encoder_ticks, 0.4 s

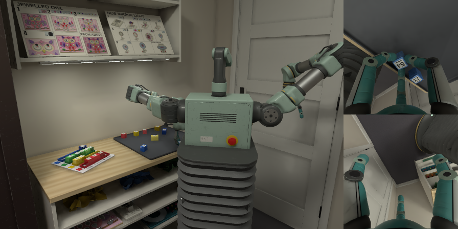R joints -8 133 10 122 -75 81 98, 347 -363 237, 0 0 -100, 0 100 0, 142, tips 0 -82 147, 71 41 147, -71 41 147. L joints 100 51 -113 132 -122 89 90, 367 226 33, 0 0 -100, 81 59 0, 25, tips 0 18 145, 19 -8 146, -20 -9 145. Torso joints 289. Base. Camera -1050 -6 584, 95 19 -25, 20 -98 -1
1958,3561,2158,3432,1190,2969,3163,142,0,-82,147,71,41,147,-71,41,147,3188,2631,764,3552,661,3061,3078,25,0,18,145,19,-8,146,-20,-9,145,289,0,0,2048

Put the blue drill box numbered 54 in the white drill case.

1958,3561,2158,3432,1189,2969,3163,142,0,-82,147,71,41,147,-71,41,147,3204,2633,771,3557,677,3072,3072,10,0,15,143,9,-5,142,-11,-6,142,289,0,0,2048
